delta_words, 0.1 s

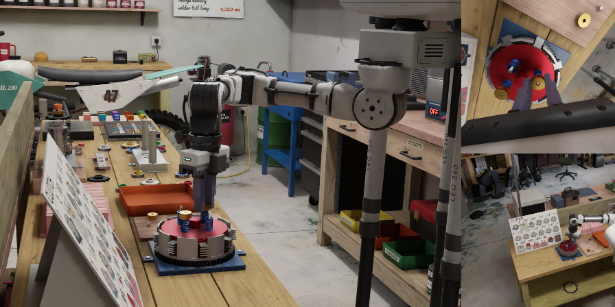R -46 402 1324, 0 100 0, 60 0 80, 23. Base. Camera 511, 1 22 98, 100 -2 0

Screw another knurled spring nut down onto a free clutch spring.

R right 0 cw 30 close 23 B500500500
